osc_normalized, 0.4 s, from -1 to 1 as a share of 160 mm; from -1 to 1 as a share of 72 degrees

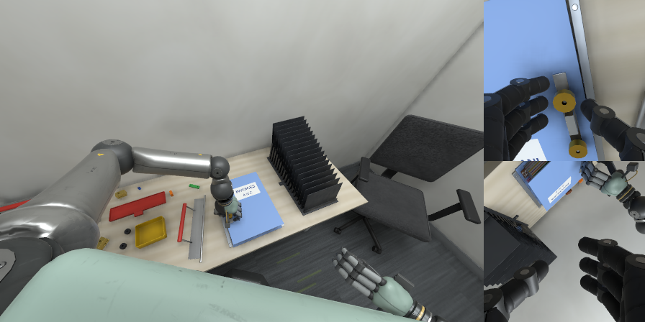R 272 -276 240, 68 69 -26, -41 65 64, 32, tips 0 -26 145, 23 23 147, 0 24 147, -23 24 146. L 396 118 85, 1 -5 -100, -22 97 -5, 34, tips 0 26 145, 23 -24 146, 0 -25 147, -23 -24 147. Base. Head 10 50. Camera 129 12 797, 63 11 -77, 17 -98 0

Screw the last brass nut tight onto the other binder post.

[0.000, 0.000, 0.000, 0.000, 0.000, 0.000, 0.49, 0.000, 0.000, 0.000, 0.000, 0.000, 0.000, 0.000, 0.000, 0.000, 0.000, 0.000, 0.000, 0.001, -0.004, 0.000, -0.001, -0.003, 0.536, 0.47, 0.000, 0.000, 0.000, 0.000, 0.000, 0.000, 0.000, 0.000, 0.000, 0.000, 0.000, 0.000, 0.000, 0.000, 0.000, 0.000, 0.000]
